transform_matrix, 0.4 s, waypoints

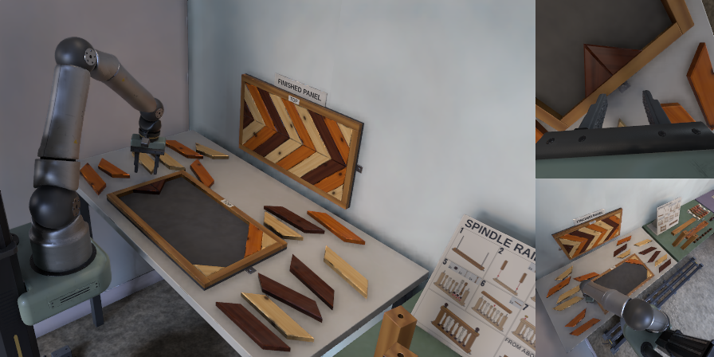R 440 250 56, -11 8 -99, -81 57 13, 53. Base. Camera -322 -1102 888, 62 62 -49, 73 -68 6
matrix: -0.576 -0.810 -0.110 0.440 -0.818 0.571 0.077 0.250 0.000 0.135 -0.991 0.056; gripper: 0.053
base: 0.000 0.000 0.000

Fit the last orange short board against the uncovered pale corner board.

matrix: -0.153 -0.987 -0.044 0.408 -0.988 0.152 0.009 0.363 -0.002 0.044 -0.999 0.054
